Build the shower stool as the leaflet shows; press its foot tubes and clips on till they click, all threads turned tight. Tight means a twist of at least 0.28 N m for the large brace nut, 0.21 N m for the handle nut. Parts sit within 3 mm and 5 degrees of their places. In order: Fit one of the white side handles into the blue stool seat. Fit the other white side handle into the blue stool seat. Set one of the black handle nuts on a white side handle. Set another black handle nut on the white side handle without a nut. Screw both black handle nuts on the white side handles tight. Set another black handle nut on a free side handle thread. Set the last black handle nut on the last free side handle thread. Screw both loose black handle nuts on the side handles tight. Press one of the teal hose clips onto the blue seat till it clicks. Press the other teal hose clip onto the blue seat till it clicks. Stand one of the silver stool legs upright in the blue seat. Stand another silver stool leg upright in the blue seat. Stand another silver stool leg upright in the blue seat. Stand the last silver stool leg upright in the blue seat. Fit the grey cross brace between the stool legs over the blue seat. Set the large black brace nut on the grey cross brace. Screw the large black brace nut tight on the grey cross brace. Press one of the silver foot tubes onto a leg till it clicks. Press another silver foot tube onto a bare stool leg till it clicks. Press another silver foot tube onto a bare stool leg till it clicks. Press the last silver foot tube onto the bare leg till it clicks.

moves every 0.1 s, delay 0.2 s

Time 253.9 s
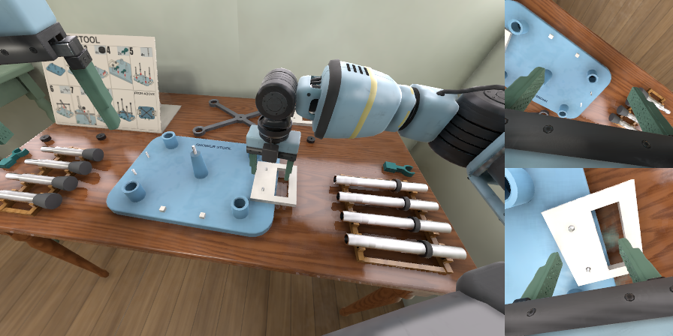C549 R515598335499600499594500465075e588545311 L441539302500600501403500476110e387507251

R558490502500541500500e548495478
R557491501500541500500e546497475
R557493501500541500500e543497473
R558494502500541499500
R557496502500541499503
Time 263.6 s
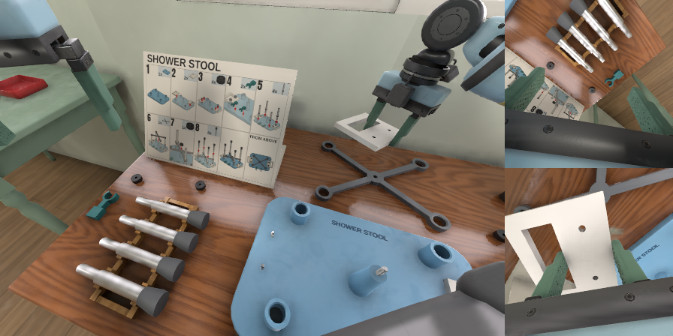C549 R572576344489599492557500418057e625541289 L441540302500600501403500476110e387507251

R452511466502487498500
R450513464502486498500e485502514
R449512464502486498500e481501517
R449511464502486498500e476503520
R449511464502486498500e468504523
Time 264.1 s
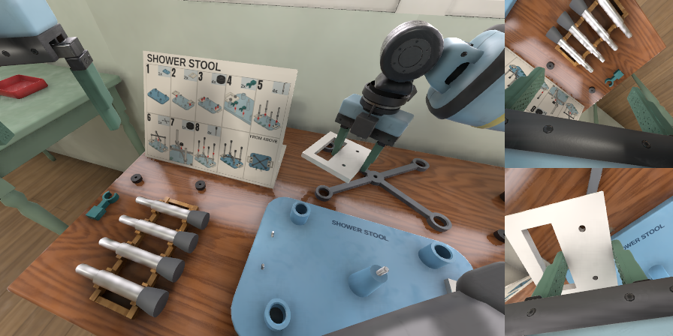C549 R547582325495600495575500434057e618543295 L441539302500600501403500476110e387507251

R449512464502486499500e465504523
R449512464502486499500e457504524
R449513464502486499500e452505523
R452513466503487499500e450506520
R464518474502490500500e461508513
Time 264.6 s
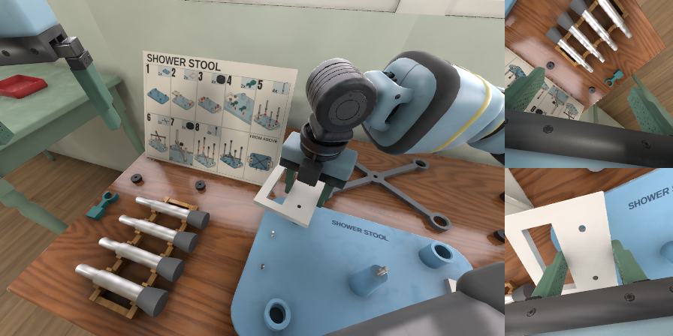C549 R520589306499600498590500456057e597545308 L441539302500600501403500476110e387507251

R477522484501493500500
R490515493
R497505498
hold
hold
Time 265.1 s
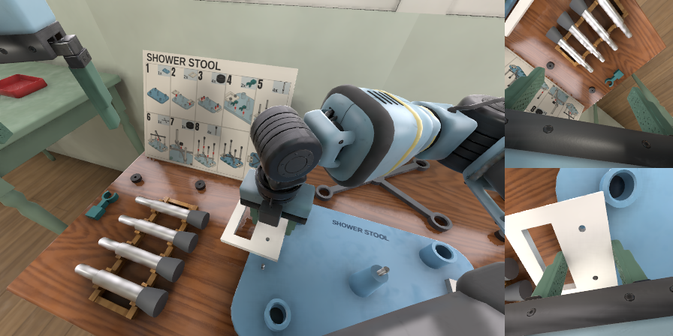C549 R509596297500600500594500466057e585549312 L441539301500600501403500476110e387506251

R498501491
R495503481501500500500
R494504478501499500500
R495503482
R497502490
hold
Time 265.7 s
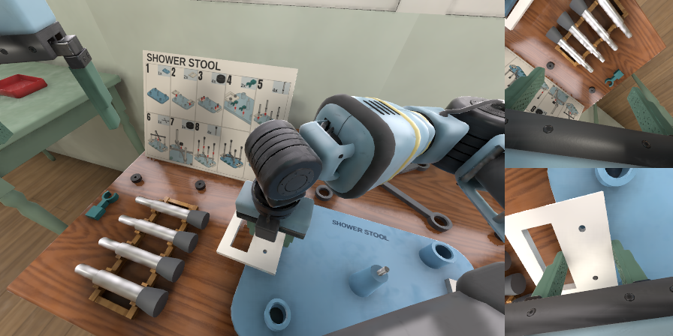C549 R508597290500600501594500466057e581550313 L441539301500600501403500476110e387507251

hold
hold
R500501500
R500503500
R500505500
R500505500
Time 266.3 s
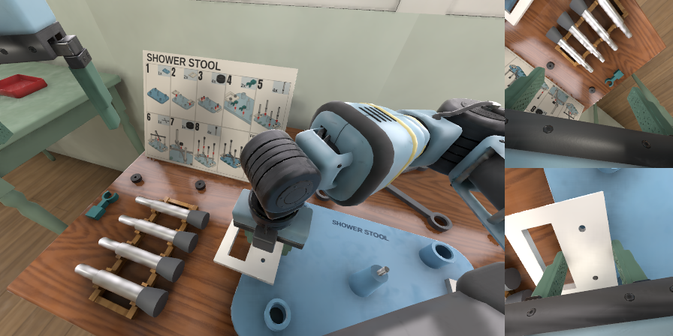C549 R507598289500600501594500466057e580551312 L441539301500600501403500476110e387507251

R500505500
R500506500
R500506500
R500506500
R500505500501500501500
